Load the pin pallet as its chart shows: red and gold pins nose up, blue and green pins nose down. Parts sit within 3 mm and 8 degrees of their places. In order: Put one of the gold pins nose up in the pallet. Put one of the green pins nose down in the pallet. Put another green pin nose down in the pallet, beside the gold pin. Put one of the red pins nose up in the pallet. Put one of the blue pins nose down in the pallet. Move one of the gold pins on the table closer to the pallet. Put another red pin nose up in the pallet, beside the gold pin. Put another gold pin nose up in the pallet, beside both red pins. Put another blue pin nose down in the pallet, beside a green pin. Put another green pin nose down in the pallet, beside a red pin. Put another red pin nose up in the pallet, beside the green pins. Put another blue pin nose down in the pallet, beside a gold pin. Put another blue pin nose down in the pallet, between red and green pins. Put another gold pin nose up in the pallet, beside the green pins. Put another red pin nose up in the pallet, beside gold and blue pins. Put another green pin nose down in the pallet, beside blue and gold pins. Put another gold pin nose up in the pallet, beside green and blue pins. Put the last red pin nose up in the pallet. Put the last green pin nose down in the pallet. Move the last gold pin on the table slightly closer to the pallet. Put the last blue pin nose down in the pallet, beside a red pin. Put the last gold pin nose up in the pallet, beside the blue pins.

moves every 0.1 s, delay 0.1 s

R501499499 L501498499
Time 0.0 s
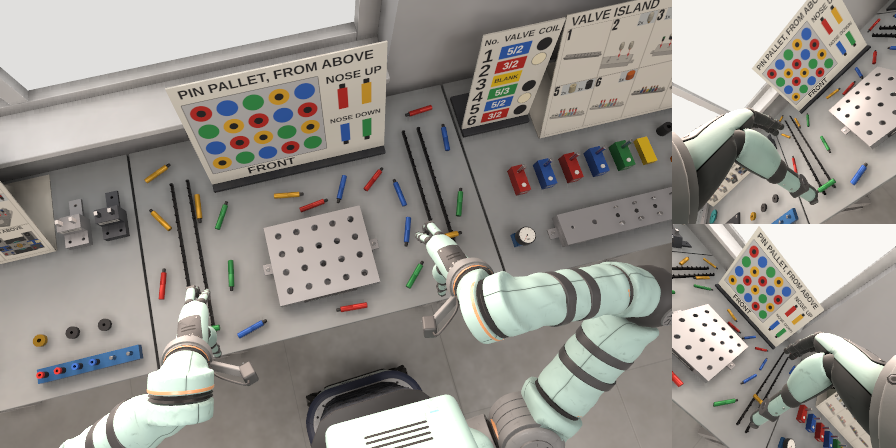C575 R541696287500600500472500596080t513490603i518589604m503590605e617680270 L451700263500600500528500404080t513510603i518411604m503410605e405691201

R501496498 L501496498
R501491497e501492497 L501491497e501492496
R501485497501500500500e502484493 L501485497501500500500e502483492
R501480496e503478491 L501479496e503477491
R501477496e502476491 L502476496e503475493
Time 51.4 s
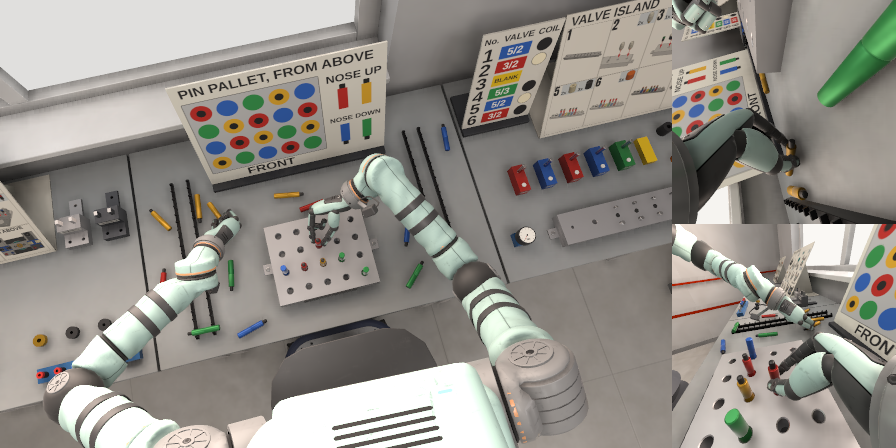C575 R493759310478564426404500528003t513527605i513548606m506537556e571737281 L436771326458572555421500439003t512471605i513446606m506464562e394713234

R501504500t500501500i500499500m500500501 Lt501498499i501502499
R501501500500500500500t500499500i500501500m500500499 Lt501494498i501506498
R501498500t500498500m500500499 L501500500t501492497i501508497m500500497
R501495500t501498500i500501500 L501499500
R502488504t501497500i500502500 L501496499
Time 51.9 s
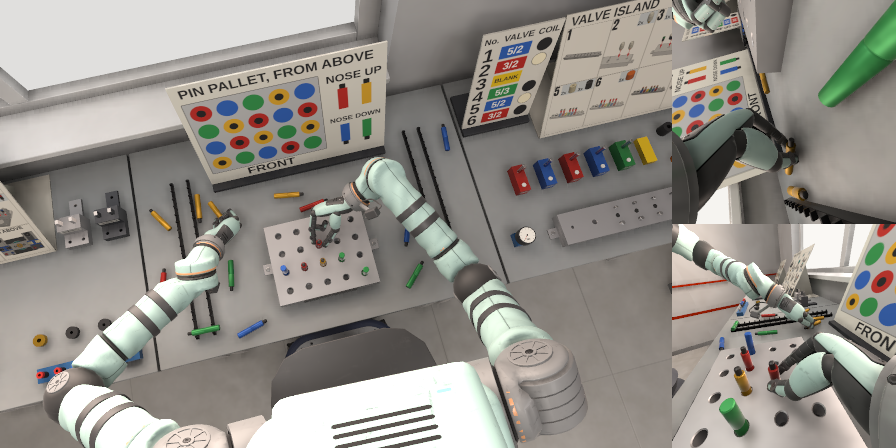C575 R493760311478564426404500528005t513526605i513550606m506537556e572737282 L436771326458572555421500439000t512469605i513448605m506464560e394713234

R503483507501500500500t500495500i499507499m500500501 L503491498498499499500m500500497
R506484507503499499500t500495500i500508499m500499503 L506486498495497497500t501495499i501505499
R509487506507498498500t500497500m500500504 L510483497492496496500t501496499e497485514
R517489511514497496500t500499500i500503500m500500504 L515481496489494493500m500499499e497482518
R525490517522495495500m500500502 L519480494486493491500
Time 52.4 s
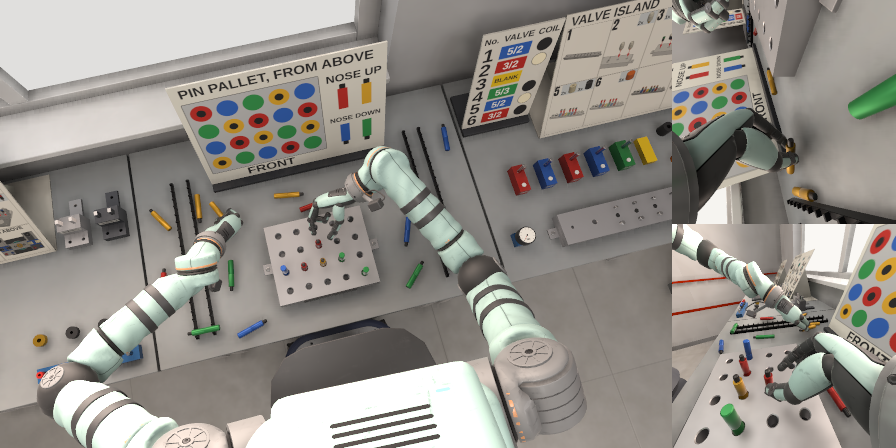C575 R496754315481570431403500526014t513521605i513558605m506536559e575734286 L439766325459579546424499435001t513469605i513448605m506464557e392707239

R534492524530492494500m500500502 L521479493483492489500t500495498
R541494529536491493500 L522480493482491488500t500494498i500506498
R544497530538491493500e522499494 L524481493481489486500
R545500531538491495500i500499500e520505486 L525481492481488484500t501493498i501507498m500500499
R545502531537491496500e520509481 L525482492481488482500
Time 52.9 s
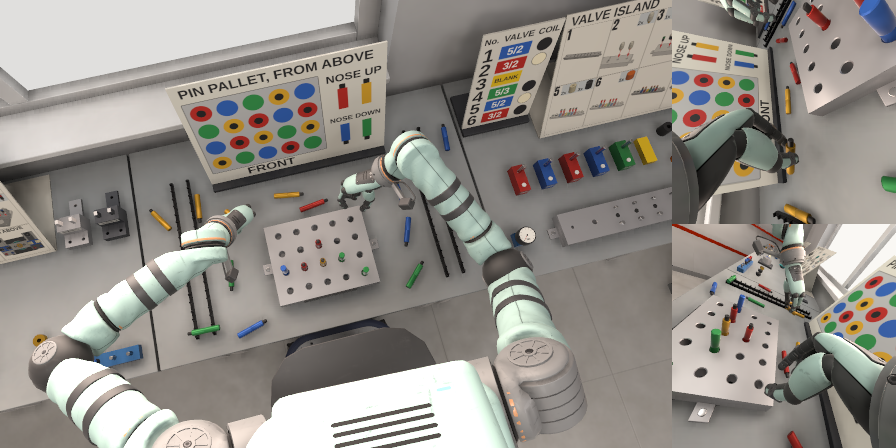C575 R517752332497599485401499511014t513520605i513558606m506536562e588732285 L451756321475596511436492424001t512469605i513448605m506463556e394699250

R545504530535492497500e518511477 L525484492481487482500m500500498
R545506531533493499500 L525485492482486481500i501507498
R544507531531493500500 L525487492483486480500
R543508531528494500500 L524489491484487480500
R543509531525495500500e507507483 L523491490484486480500
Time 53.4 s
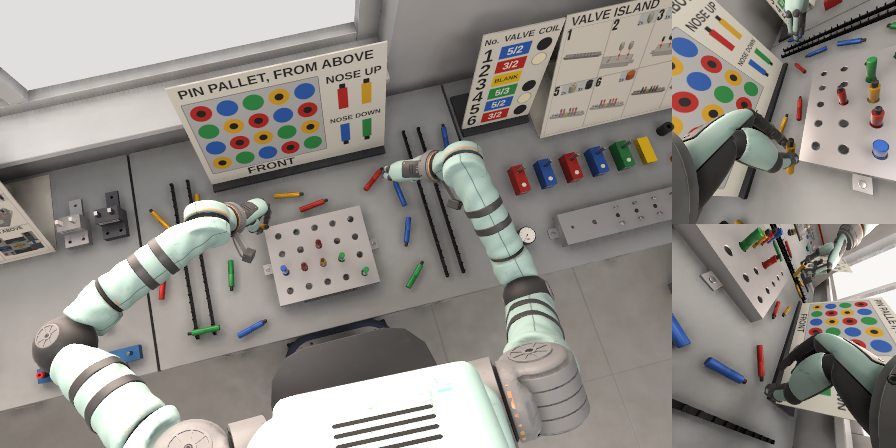C575 R541755351497589545400499495014t513520605i513558606m506536562e597737273 L466749315512596476452485414001t512469605i513448605m506463554e396698254

R544511532521496501500e504503491 L523494490485485479500
R544512532517497501500e504499500 L523497490487485479500
R540511529510498501500e503494508 L521502491489487481500
R533510525504500501500 L517506492492489484500
R523508518 L511508494495492489500t501494498i501506498
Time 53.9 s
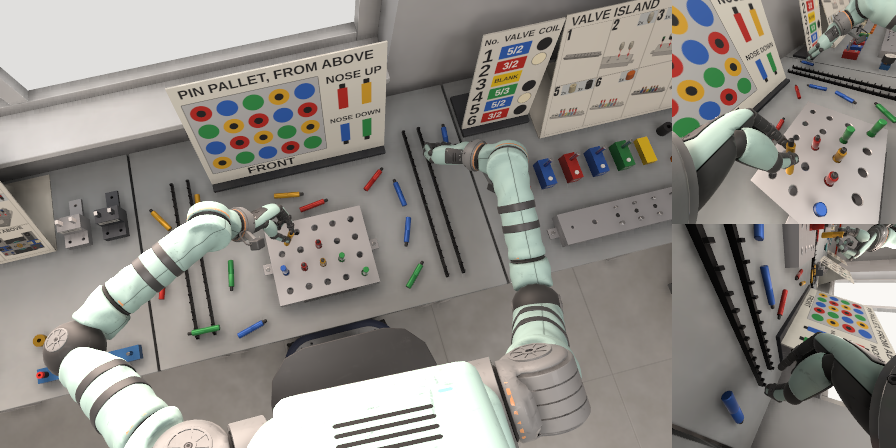C575 R564761370491572569401499488014t513520605i513558606m506536562e600735274 L479748310553576463469477408001t512469605i513448605m506463554e397705251

R514507511 L506510496497495494500t501495499i501504499m500500501
R507505505 L502507498499498497500
R503503502 L500503498m500500502
R501501500
L500499499
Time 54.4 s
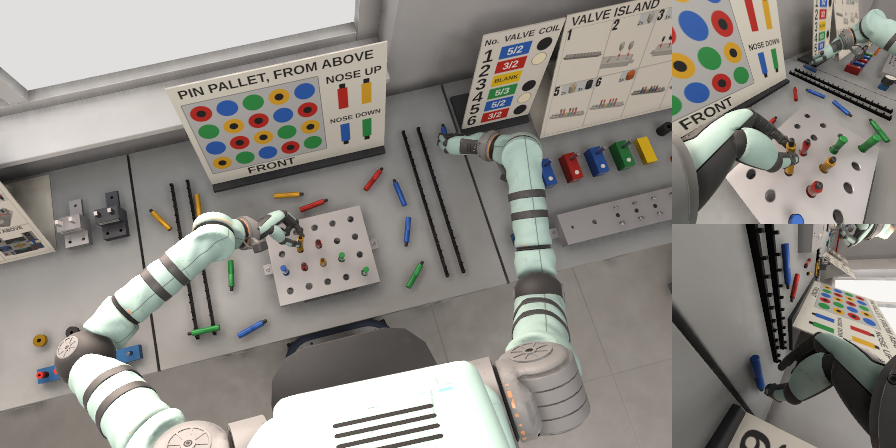C575 R570764375492572569401499489014t513520605i513558606m506536562e599734277 L482751309562570464472476407001t512469605i513448605m506463556e398709249

L500499499
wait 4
R499498499 L499499499
hold
hold
hold
R500506498500500499500 L500502499
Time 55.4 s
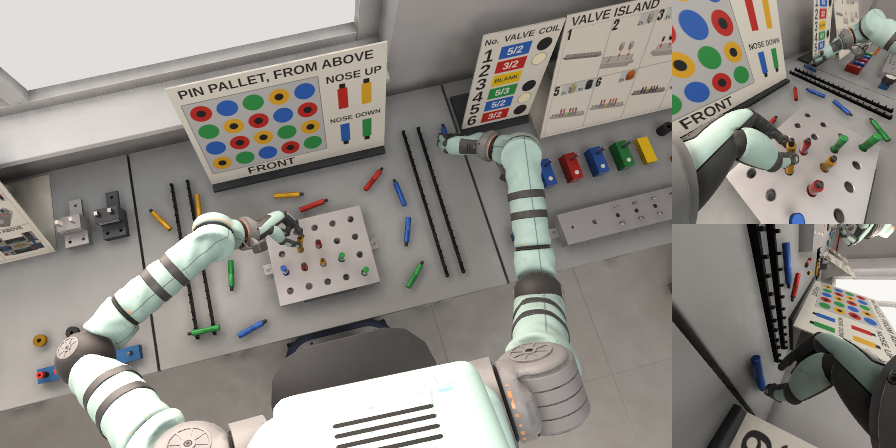C575 R569764375492572569401499489014t513520605i513558606m506536562e599734277 L482752309562570464472476407001t512469605i513448605m506463556e398709249

R499512497 L501505499
R499512498 L501504500501500500500
R500509498t500504500i500497500 L501501500504500499500
R500505499t500506500i500494500 L499501496510500497500
R500503499 L497503491515500496500
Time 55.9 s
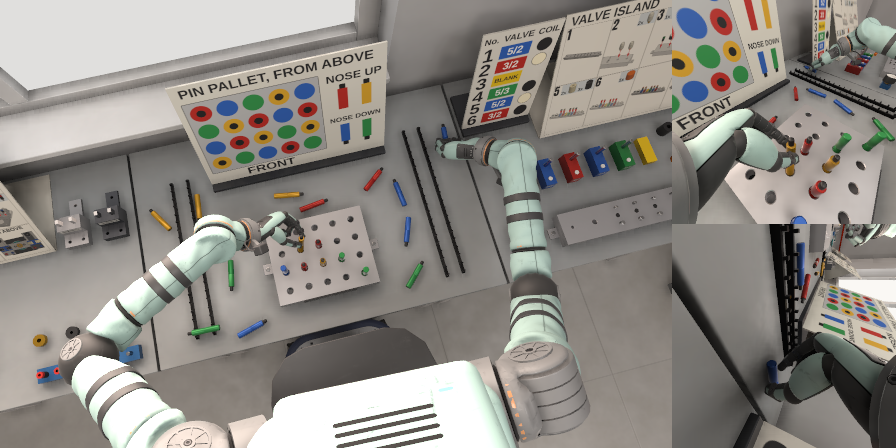C575 R569771374492572569401500489009t513523605i513555606m506536562e598735276 L482754309563571469472483406001t513469605i513448605m506463556e399712246

Rt499505500i500494500 L497506491514500496500
Rt500505500i500494500 L498509494510499497500
Rt500505500i501494500 L499510497506499498500
R499499500t500502499i500497499 L500508499502500499500t500497499i500504499
Rt501506498i501494498m500500499 L500504499t500499500i500501500
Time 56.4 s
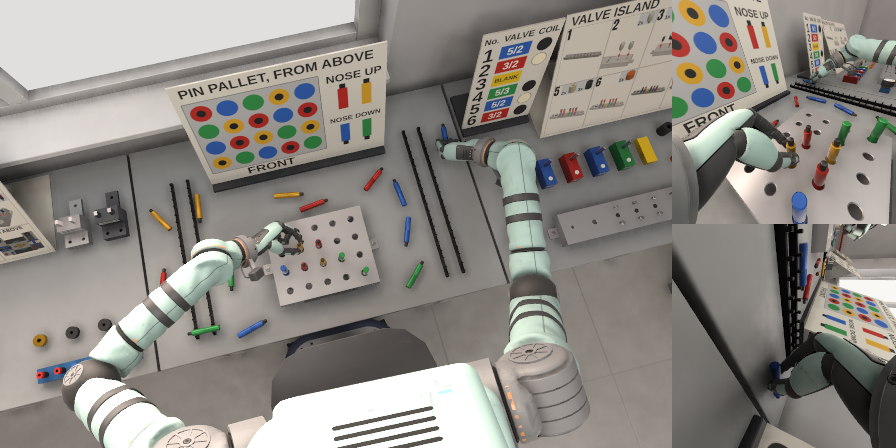C575 R569771374492572569401500489003t512527605i513549606m506536562e597735276 L481759307566572481472500404001t513469605i513448605m506463556e399718237

Rt501508497i501492497m500500497 L500501499t500501500i500499500
Rt501509497 L499498499t500501500i500498500
R500498499t501508498m500500497 L498495500t500502500i500498500
R498494497m500500497 L496488501t500502500i500497500
R494488494 L494482501t500507500i500495500m500500501
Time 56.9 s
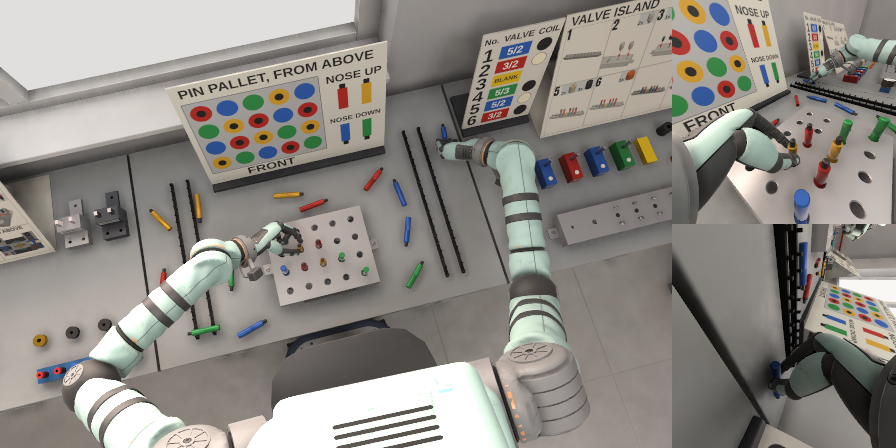C575 R569770374492572569401500489002t513528605i513549606m506537558e597735276 L480757308566572481472500404005t513471605i513445606m506463556e398717237

R486483486500501499500t501507498i501493498m500500497 L495483500500501500500t500508500m500501503
R478480479498501499500t501505499i501495499 L496488499500503500500i500499500m499501504
R470478473493500499500m499500500e501505491 L494491497500505501500t500503499m499500504
R463478468487501497500t500505499i501494498m500500501e500501499 L491493496500508501500
R461479467482502496500e499495509 L487494496501512501500m500500502
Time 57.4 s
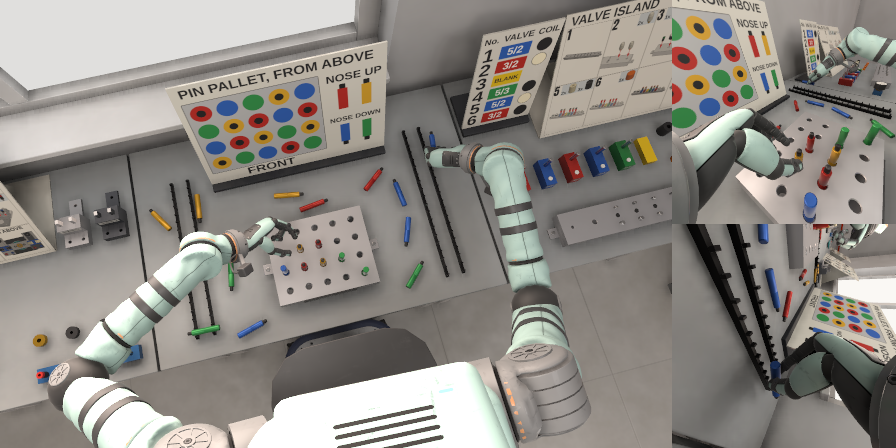C575 R555760362496579561400502491002t513528605i513549606m505537556e599738271 L477751307564573476465500406013t513479605i513442606m505463561e395712239

R461480468478502496500t500507498i501493498e498491518 L483496496501516501500
R460482469476502495500t501508498i501493498m500500499e494487527 L481499495500520502500
R459484468473503495500t501509497i501492497e491484532 L478501494501523502500
R459484467471504495500e487480535 L476503493502525502500
R458485466469505494500m500501499e482478536 L475505492501526502500
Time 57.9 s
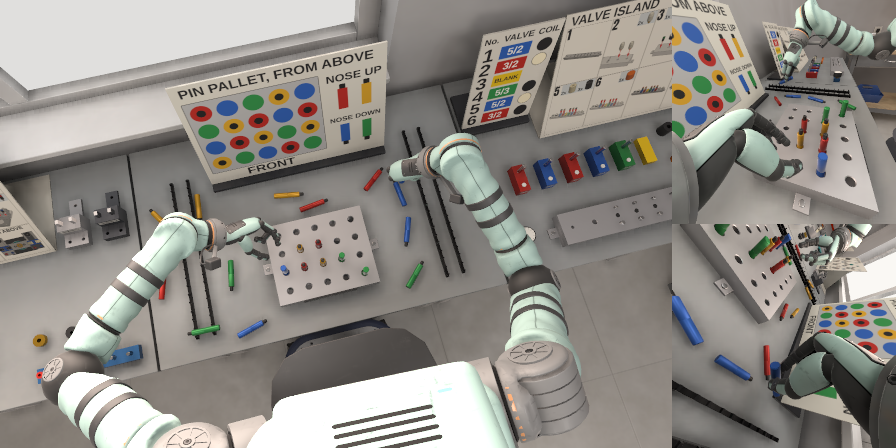C575 R534752343508598520401509495002t512528605i513549606m506537556e595731284 L465752303548576456432500426013t513479604i513442606m505464562e395709242

R457486465467506494500t501508498e477478535 L475506492501526502500
R457489465465507494500e474479531 L475508492502527502500
R457492465464508495500e470483525 L474511492502527502500
R458495466465509495500e468488518 L475512492502526502500
R463500470468508496500e470495510 L478512492502524502500
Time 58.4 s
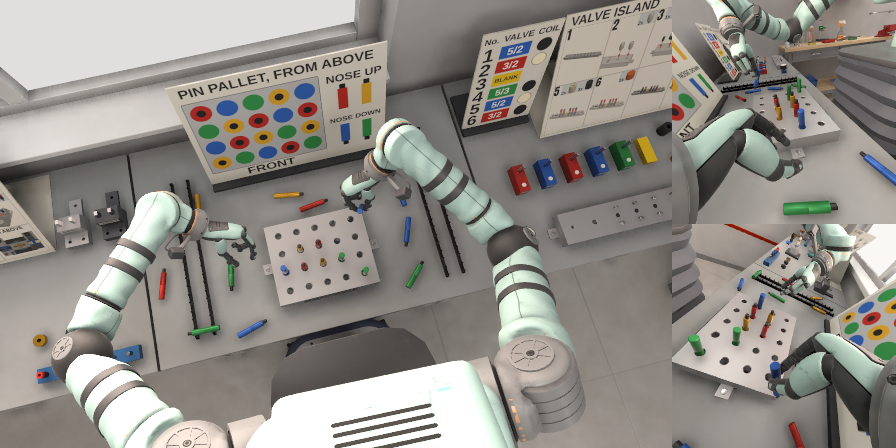C575 R510748322517588457402519500002t512528605i513549605m506538555e581721299 L450758299521579442405501467013t513479604i513442606m505464562e399707251

R470504474473507497500e474501503 L482512492501520502500
R479507481481506499500 L487511494501514502500
R488509489489504499500 L493508496501509501500
R496507494495502500500t501507498i501493498 L497505498500505501500
R499504497t501505499i501495499 L499503498
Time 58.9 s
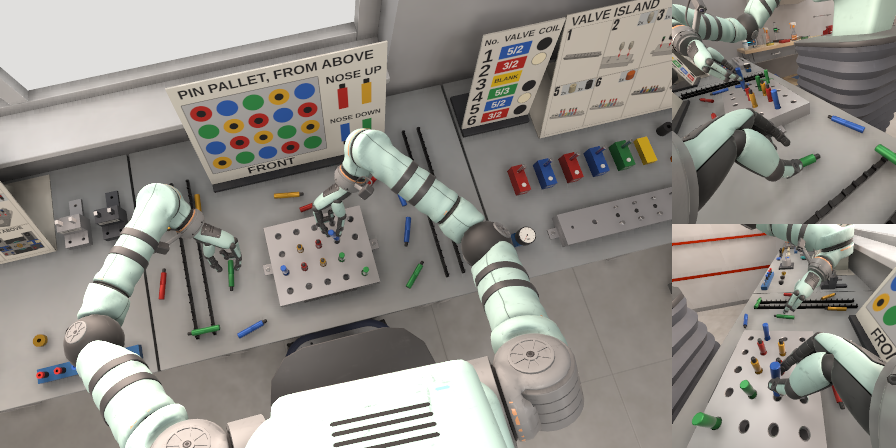C575 R500752313515570430403523502002t512528605i513549605m506538555e573723299 L443763297506580440400501491013t513479604i513442606m505464562e402708256

Rm500499501
Rm500499502 L501499499
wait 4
R502499499
L502498499
hold
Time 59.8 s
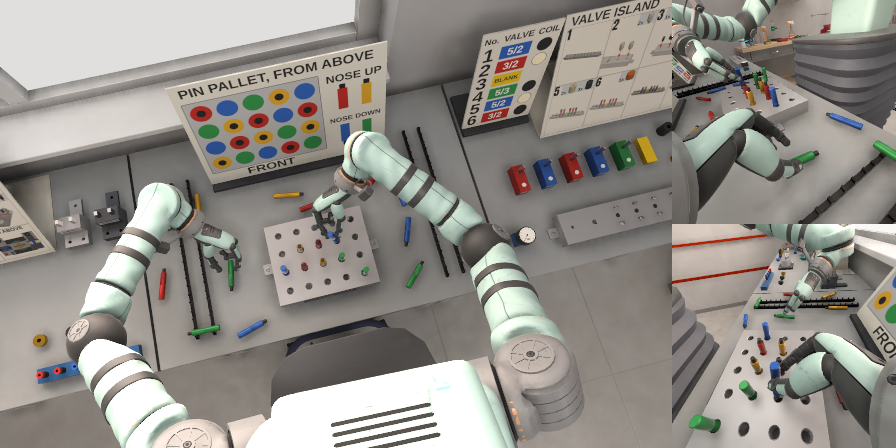C575 R500752313515570430403523502002t513528605i513549606m506537557e573723298 L443764297505580440400500491013t513479604i513442606m505464562e403708256

hold
L501499499
hold
R501500500499500500500 L501503499500500501500
R501503500 L502511499501500502500
R502505500 L502514499501501502500
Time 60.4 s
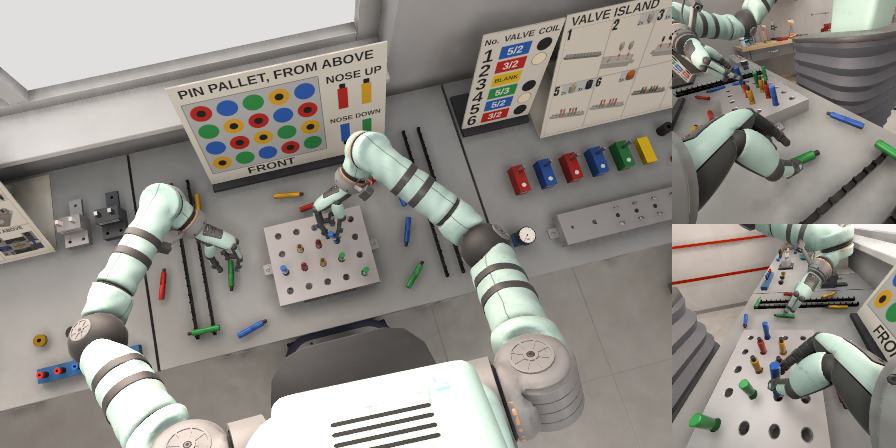C575 R500753313515569429403523502002t513528605i513549606m506537557e572723298 L443766297504580440400499491013t513479604i513442606m505464562e404709256

R504506499 L501511500
R504505499500500502500 L501507500500500501500t500496500i500505500
R502502499500501506500 L501504499
R502501499500501510500 L501502499t500496500i500506500
R505502499501500513500 Lt500496500i500506500
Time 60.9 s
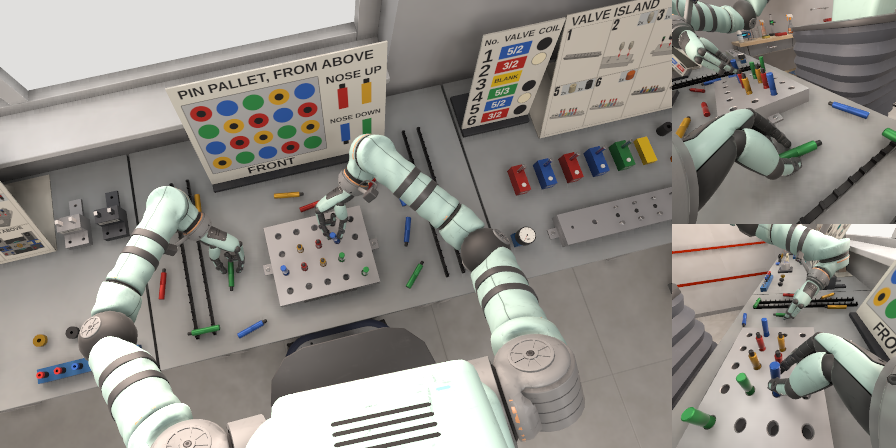C575 R501756313508570429401515503002t513528605i514549606m506537557e574726295 L443771297503580440400498491008t513475604i514446606m505464562e406711257

R506504499501500512500 Li500506499
R505506499500500509500 Lt500497500i500507499
R503505500500500505500t501503499i500497499 Lt500496500i500507499
R501503499t501500500i500499500 Lt500499499i500503499
R500500499t500499500i500501500 L500501498t500494498i500506497m500500498
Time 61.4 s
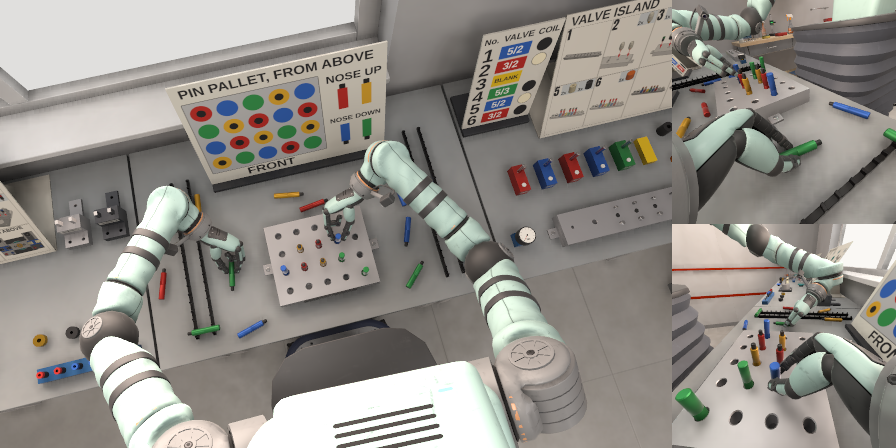C575 R503759313498571430400500503003t513527605i513550606m506537557e576730291 L443771297503580440400498491003t513473605i514451606m505464562e406711257

R500496500t500498500i500502500 Li501507497m500500497
R500491503t500498500i500502500 Lt500493498
R500484506t500497500i500503500 L500500499m500500497
R501483506t500493500i499508500m500500502 L501497499501500500500
R502486504t500495499i499506499 L502492498503502501500m500500497
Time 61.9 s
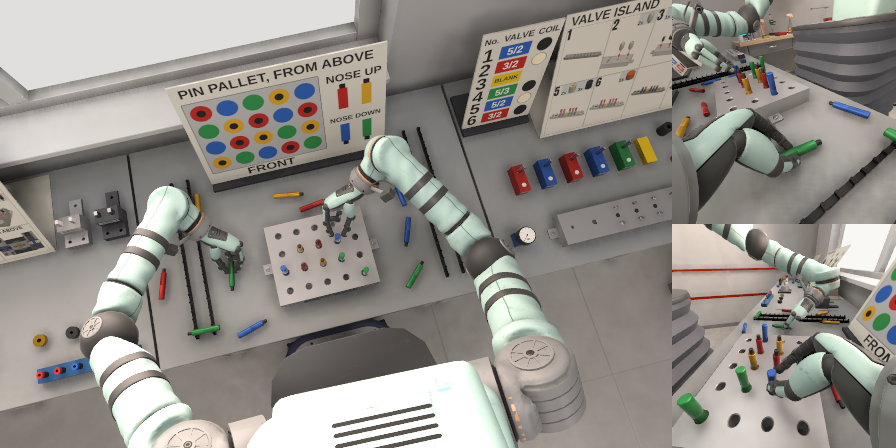C575 R503754315498571430400501503009t512523605i513554606m506537557e576728294 L444771297503580440400498491002t513473604i514452605m505463558e406711257

R504490505500502500500t500498499 L507485496507505501500t500494499i500505499
R508491510500505500500m500500502 L514479493512510502500t500496499i500503499m500500498
R513493516500508501500 L522475490519516502500t501496499
R518496522500511501500 L529473487527521500500m500499500
R519500525500513500500m499500502e507499499 L533474486530524498500i501505499m500500501
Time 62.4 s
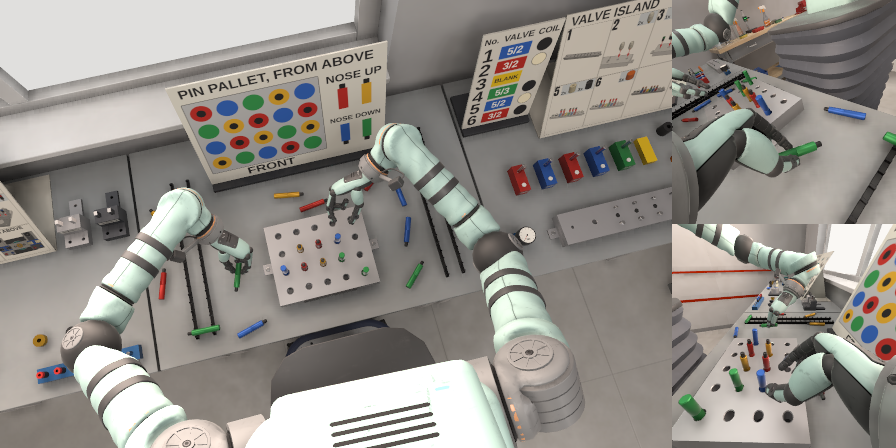C575 R508751323490571430401500515013t513521604i512558605m506537560e580726295 L452761294489594469401494514003t513473604i513451605m505463556e399708251

R519503526500513499500 L533477486531526496500t501495499
R519505526500513500500m500500502 L531480485531527493500t501494498i501506498m500500499
R519507526500513500500 L530483485530527490500t501493498i501507498
R518508525500512500500m500500501 L529485486528528487500
R518509525501512500500 L529487486527528485500m500500499e509527477
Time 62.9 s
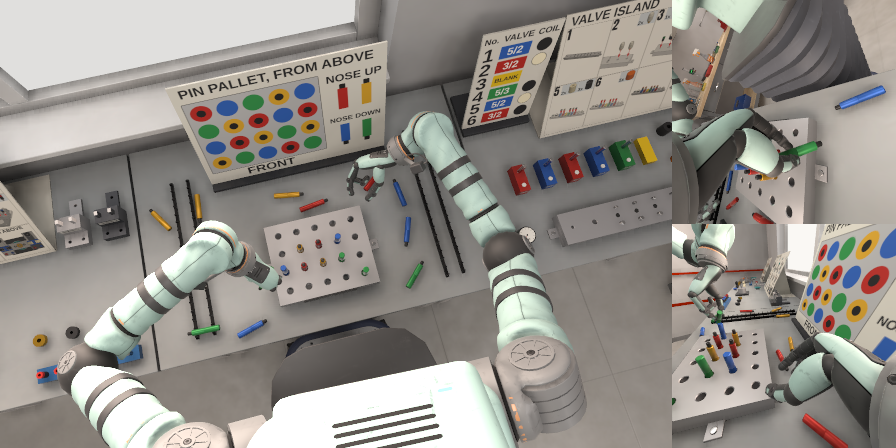C575 R518754338473570434407500538013t512521604i512558605m505536562e584725295 L470750289504595530418486556002t513472604i514452605m505463555e399715242

R517509525501513500500 L528491487526528483500e512531474
R517511524500513499500 L527495488524528481500e515530473
R516512522500511499500 L523499490520525482500e516527476
R513511518501509500500 L519503493515521485500e516522481
R509510513501507500500 L514507495511515488500t500495499i500504499
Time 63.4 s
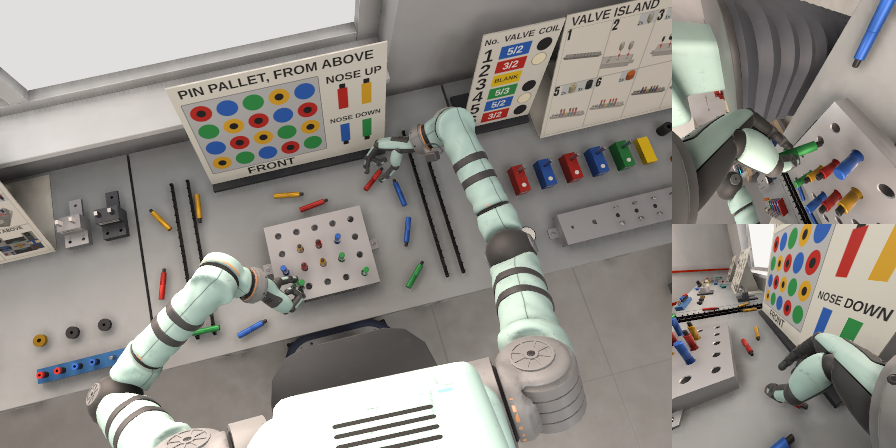C575 R526761351460570441418501557013t512521604i512558605m505536562e584724296 L485748284552568551447479582002t513472604i514452606m505463555e407730229

R506508508501504499500 L509509497507509492500t500496499m500500501
R504506504501502499500 L504509497503505496500
R501503501 L502506498501503498500m500500502
R500500499500501500500 L501503499
R500499499
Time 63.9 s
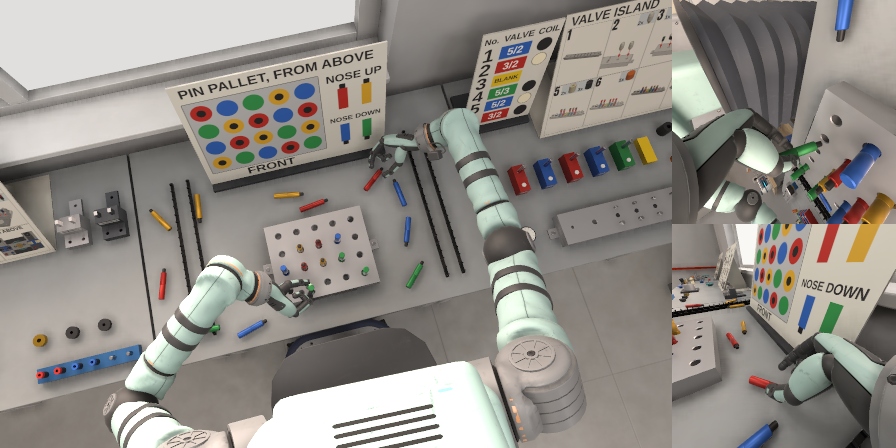C575 R527764354458570443420501560013t512521604i512558605m505536562e583723297 L488752283563560550453478586002t513472604i513451606m505463557e410734225

hold
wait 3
L499499499
hold
R499498498
hold
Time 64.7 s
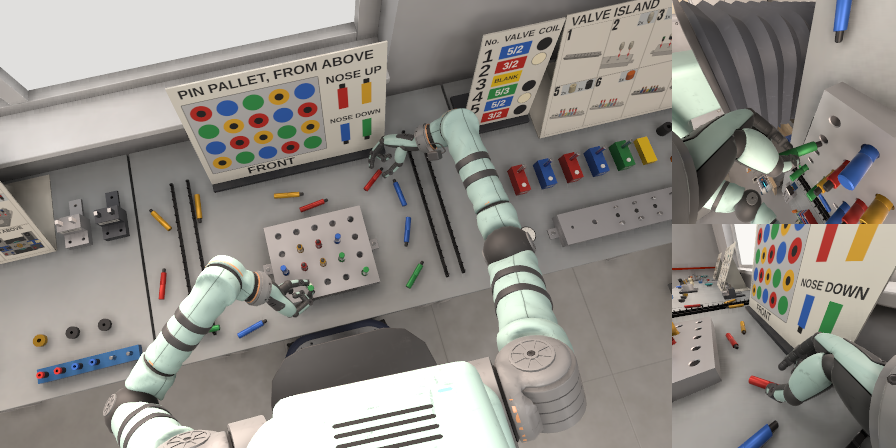C575 R527764354457570443420501561013t512521604i512558605m505536562e583723297 L487752283562560550453478586003t513472604i513451606m505463557e410734225

R500498499
hold
R500503499 L500500498
R499510499500500499500 L500502497
R498513499 L500503498
R499511499500499499500 L500503499500500501500
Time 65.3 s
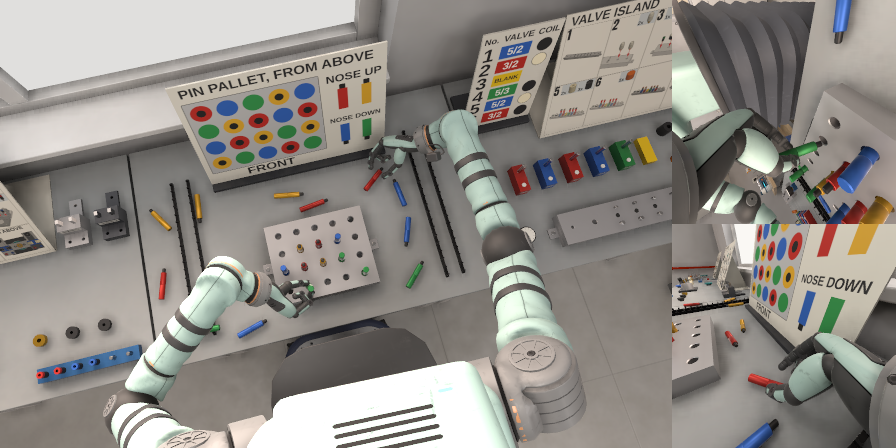C575 R527767354458571443420501560013t512521604i512558605m505536562e581723297 L487753283562560550453477586003t513472604i513451606m505463557e410734225

R500507499t500504500i500495500 L500505500
R500504499 L499506501
R500502499i500495500 L499505501498500499500
Rt500503500i500495500 L500502500495500497500
Rt500503500i501495500 L499501501492499495500
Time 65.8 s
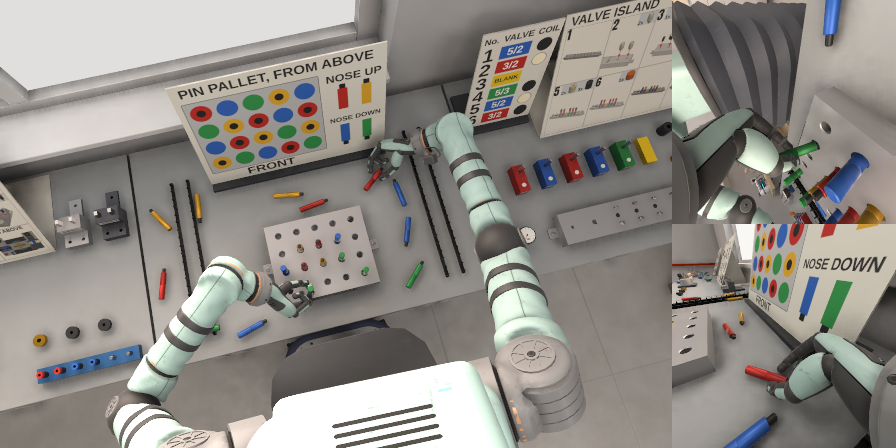C575 R527771354459571443420502560007t513525604i513554605m505536562e579722298 L487756284563561548453480586003t513472604i513451606m505463557e411734225

Rt500503500i501494500 L498502504489499494500
Rt500503500i501494500 L498504505490500494500
Rt500500501i500499499 L498505504493500496500
Rt500503499i500495498m500500499 L499505502495500498500t500498499i500502499
Rt500506498i501493497m500500497 L500503500t499500500i500501500
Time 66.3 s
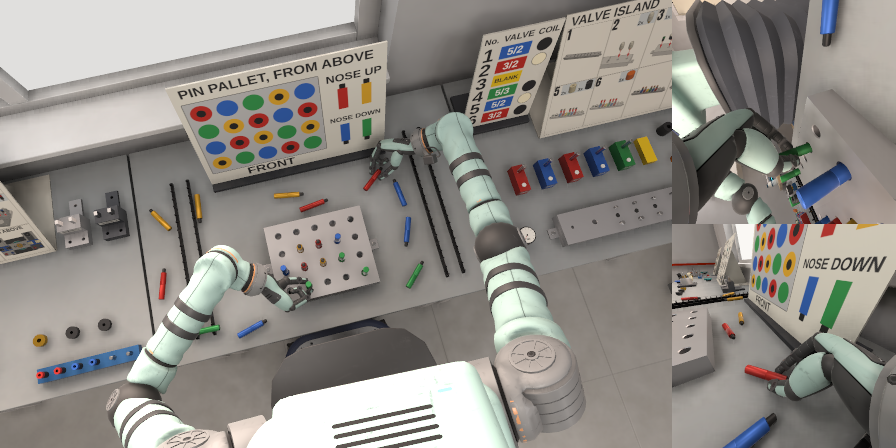C575 R527771354459571443420502560003t513527605i514549606m505536562e579722298 L486759285568562539452499588003t513472604i513451606m505463557e411734228

L500500499t500501500i500499500
R500499499t500507498m500500497 L499497498t500502500i500498500
R500496498m500500497 L497492497t500502500i500498500
R499489497501498499500t499505499i500495499 L494485496t500503500i499497500
R497481492504492497500t500504499i500497499m500500497 L494483496t500506500i499492500m500500502
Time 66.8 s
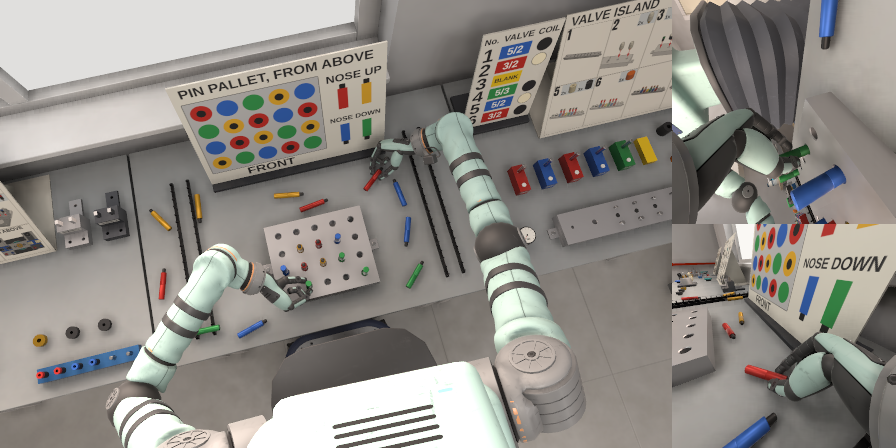C575 R527770354459571442420502559002t513527604i514548605m505537558e580722298 L485758285568562538452500588006t512475604i513449606m505463557e409733228

R494474485508484494500i500496499 L496488497t501504500m500501503
R492472476512476491500t501505499i501495499m500500499 L496491496i500495499m500501503
R489474468517468490500t501506498i501494498 L493491494m500501503
R488478464520463491500t501507498i501493498m500500499 L489492491m500500502
R488482463521461494500 L484495487
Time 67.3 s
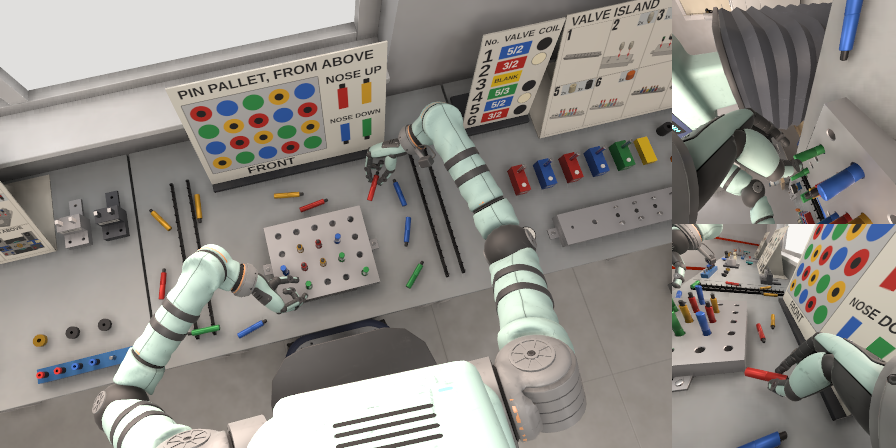C575 R523758343494587452403506522002t513527604i513548605m505537556e584722297 L482752283568563538452500588013t513479604i513442605m505464561e405729225

R489484463522461497500i501493498m500501499 L481498485m500499501
R490486462523461500500 L480501485e491495481
R491489462522460503500m500500499 L481503486i500501500
R492491462521459506500e500512489 L482504486499500501500
R493492462520460510500e500515484 L482505486499500502500
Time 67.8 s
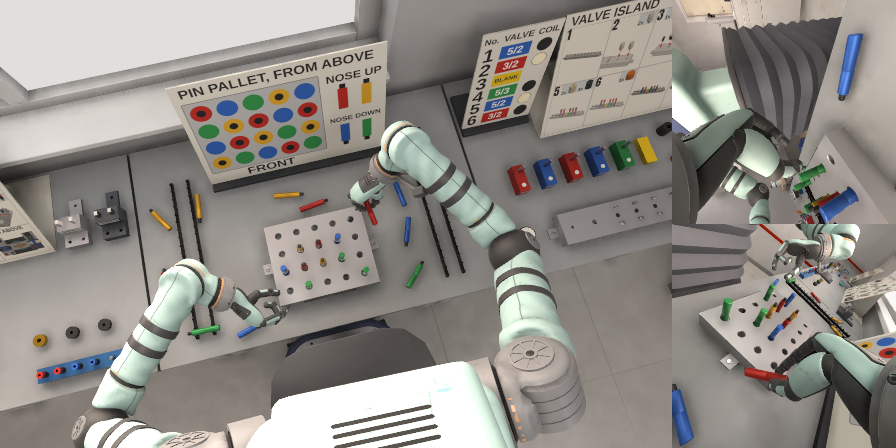C575 R518752324515599500412513454002t513527604i513548606m505537555e586726294 L471752275568562538452500588014t513479604i513442605m506463562e399726215

R493493463518460512500e501516482 L482506486499500503500
R494495464517459514500e501517480 L482507486498500503500
R495497464515459517500e501519477 L482508486498500503500
R496498466512459519500e501518475 L483508487498500504500
R496499467509458520500e499516475 L483509487498500504500
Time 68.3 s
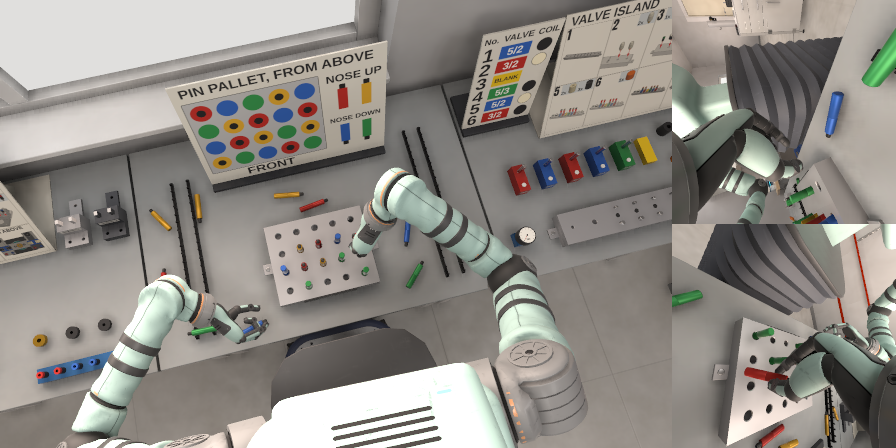C575 R514749306474592530462519409002t513527604i513548606m505537554e587736281 L460757268565567536451500587014t513479604i513442605m506463562e395721206

R495501470506461520500e498513478 L485510488498500504500
R496502475503466518500e497510484 L488510491498500504500
R497503480501473514500 L492508493
R498504486500481510500 L496506496
R499503491500489506500i501494498 L498504498500500501500
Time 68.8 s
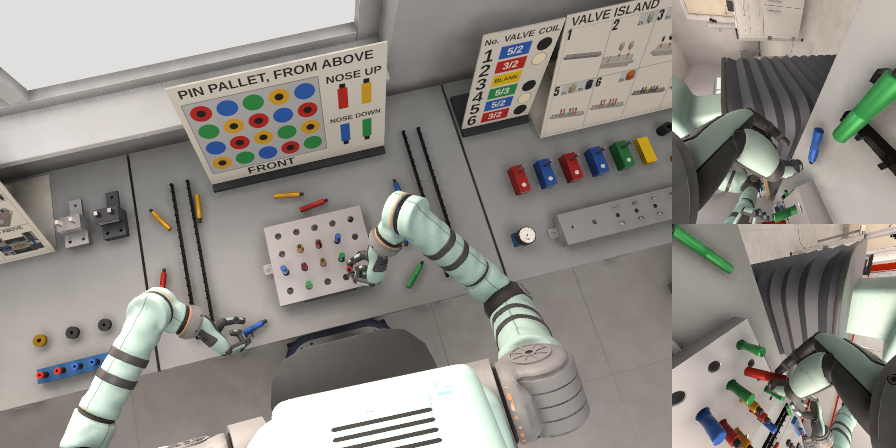C575 R510750291433574507516524404002t513527604i513548606m505537554e586741273 L453763263561571534451500587014t513479604i513442605m506463562e394719202

R500502495500494503500t501505499i501496499m500500501 L500502498
R501501497m500500502 L501500498
R501500499t500505499
R501499499500500500500
hold
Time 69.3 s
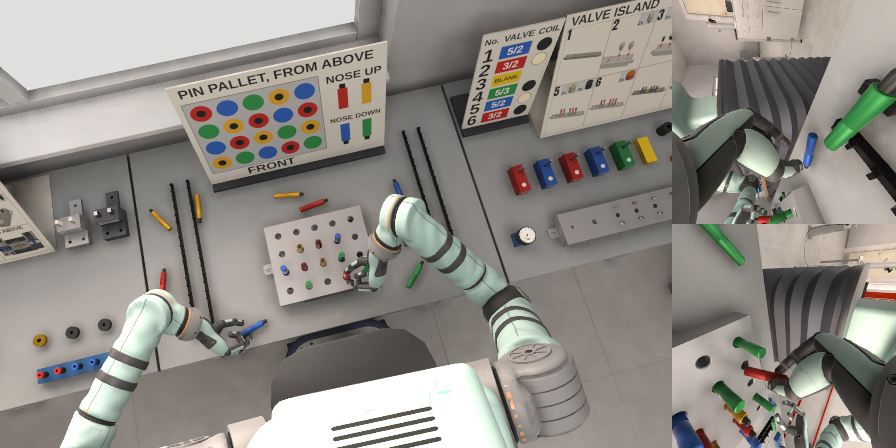C575 R509752289430571501523524406002t513528604i514549606m505537556e586741272 L453764262561572534451500587014t513479604i513442605m506463562e395719202

R501499500
hold
hold
R501499499
hold
L501499500
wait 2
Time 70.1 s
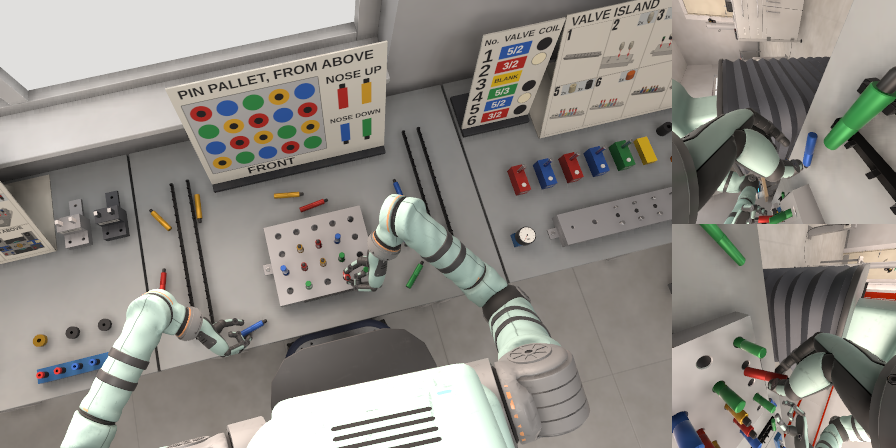C575 R509752289430571501523524406002t513528604i514549606m505537556e586741272 L453764263561572534451499587014t513479604i513442605m506463562e395719202

R502501497 L501507499499499500500
R502503496 L501514499
R502503496 L501513499
R501503497 L501509499500500501500t500498500i500501500
R501502497499500500500 L501506499t500496500i500503500
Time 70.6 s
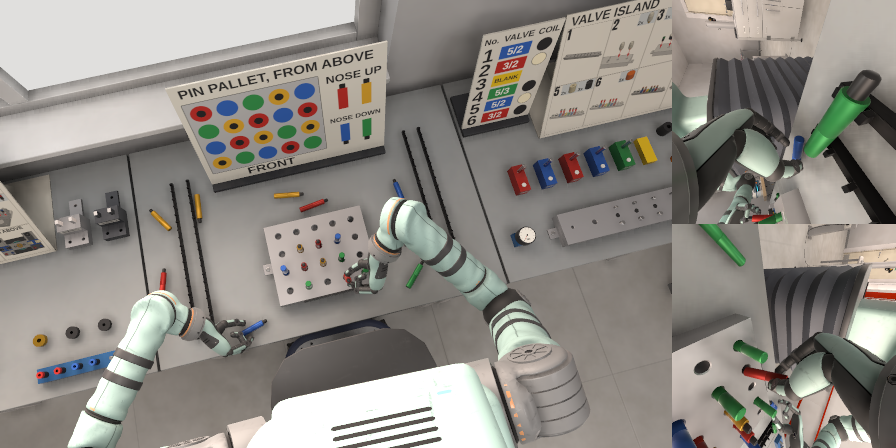C575 R510754288430571501523524406002t513528604i514549606m505537556e586742270 L453770262560572534451500587013t513479604i513443605m506463562e397722202

R501501498496500500500 L501504500
R500500503490500498500 Lt500496500i500504500
R499502509485500496500 Lt500497500i500504500
R499506510486500497500 Lt500496500
R499508508490500498500e493498508 Lt501496500i501504500
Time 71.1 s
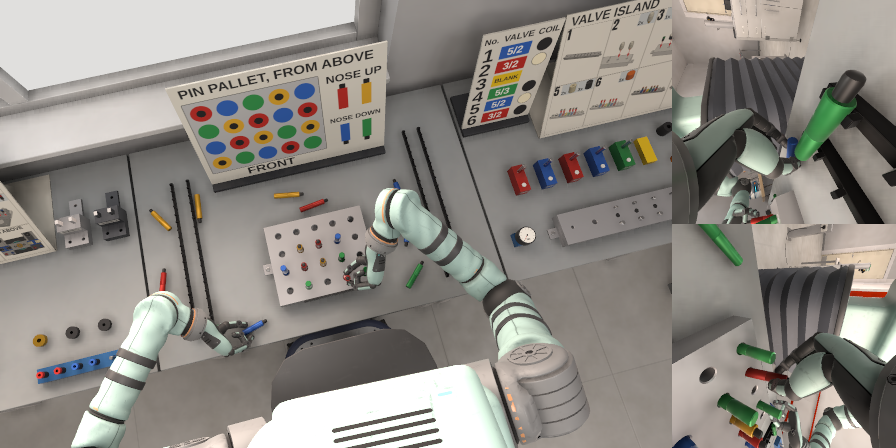C575 R509756290433573487524505403002t512528604i514549606m505537556e586739276 L453771263560572534451500587006t512474604i513446605m506463562e397723202

R499508504495500499500e493501501 Lt501496500i501505500
R500507500t501503499i500496499m500500501 L501500498t501496500i501505500
R501504499t500501500i500499500 Lt501496500i501506500
R501501500t500499500i500501500m500500499 L501499499t501499500i501503499
R501498500t499499500i500501500m500500499 L501495501t501494498i501506498m500500498
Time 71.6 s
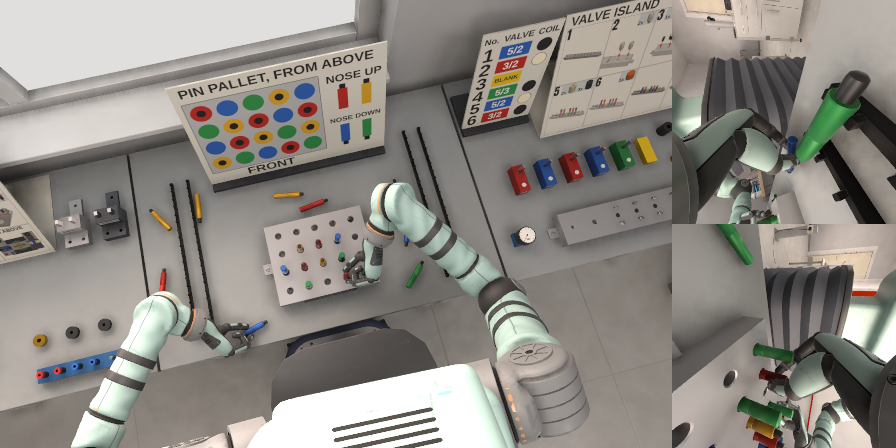C575 R509759291434573484524500403004t513527605i513550606m505537557e584740276 L453771262560572534451500587002t513471605i513449606m506463562e397723202

R502495500t500498500i500502500 L501489504500498502500t501493497i501507497m500500497
R505487500t500497500i500503500 L502481512498494504500t500493498i501507498
R508481500t500494500i500507500m500500501 L504476520496491507500t500495499i501505499m500500497
R507481501500501499500i500507499m500500502 L507475530494486511500
R505483502500504497500t500498500i499505499 L510475537492481514500m500500498
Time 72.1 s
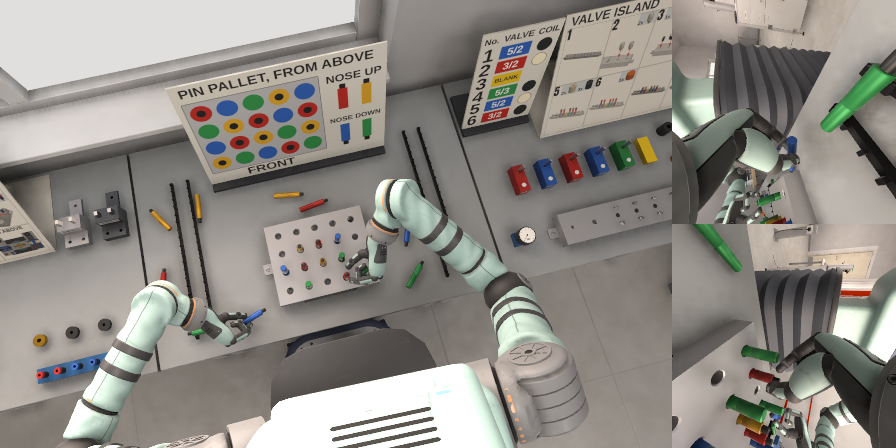C575 R511753292434574485523500403012t513521605i514556606m505537557e587737279 L454762272546581537439499579002t513471605i513450606m506463558e394719210

R506483504501510492500m500500502 L511477539491478515500e499494542
R510482507501517486500m500500502 L511481538489478514500
R514486511500525480500e514489510 L512484536487477513500t500494498
R516492513498530477500m500500502e514487510 L513485535486476513500i501506498m500500499
R516497515496532475500m500500502e514484513 L514486535485475512500t501493498i501507498
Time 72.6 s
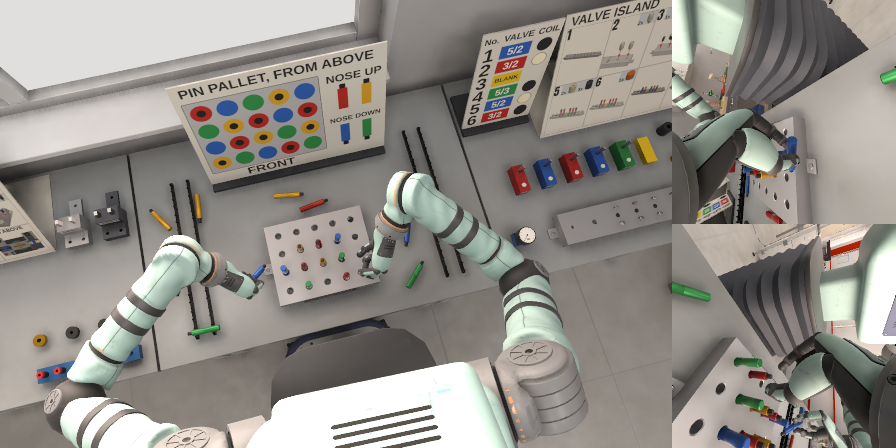C575 R518747298458590506485499401013t513521605i513558605m505537559e594731284 L459753292508596528412493548002t512471604i514450606m506463557e395714236

R516500516493532476500e513482514 L515488535483474511500t501492498i501508498m500500498
R517504517489532477500m500500502e512483513 L515490533480472509500
R517506518486532478500e510483512 L515491532479470508500m500500498
R517507518484532480500e509485510 L515493529478470506500t501493498i501508497
R517508518482532482500e508487507 L515494526478470503500
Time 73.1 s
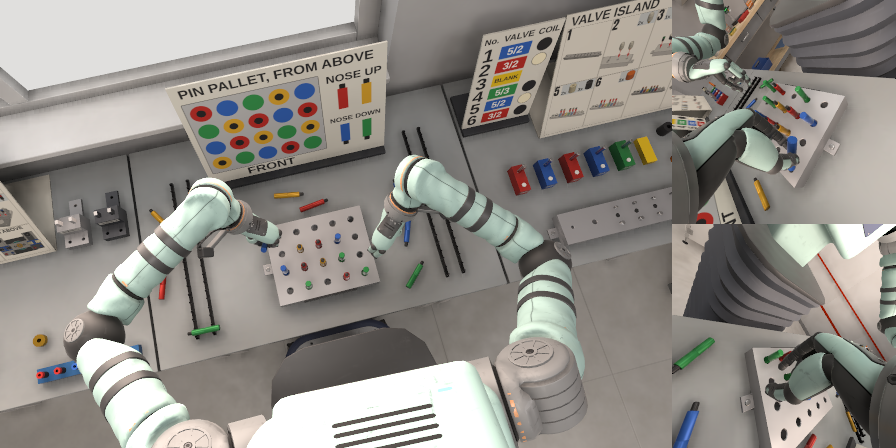C575 R528750308503600495430499428013t513521605i513558605m505537562e601722291 L466749310486598486401486500001t513470605i514450606m506463555e405704261

R518511518480531485500e507490505 L516497523478470500500
R519512519479531487500e507493502 L516499519478469498500
R519514519477532490500 L515501515479469496500
R520515519476532493500 L515502512480469494500
R518515517479528496500 L514505507482472493500
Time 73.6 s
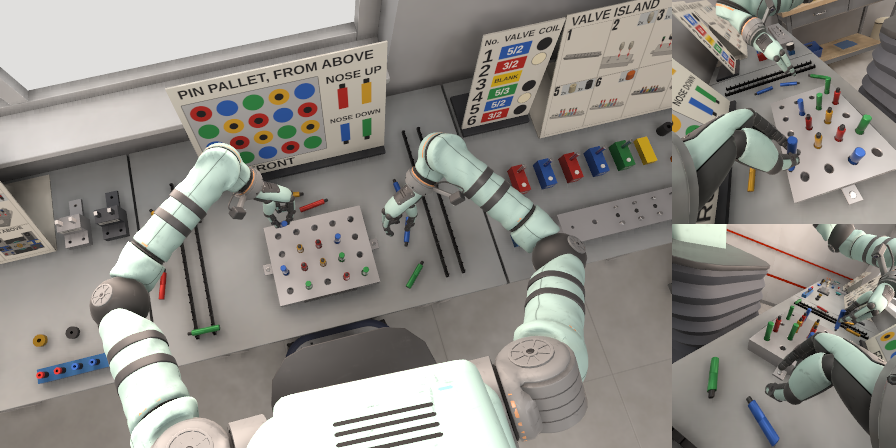C575 R539757317508585448402499482013t513521605i513558605m505537562e605718292 L476748320511583445414480453001t513471605i513450606m506463554e414702271

R516515513482523498500 L512507502485476493500
R512513508487517499500 L509507498490482494500
R507510505492511500500 L505505497494488495500t501494498i500506498
R503506503496506500500 L502504497497494497500t501495499i500504499m500500501
R501503500498503500500 L501503498499497498500
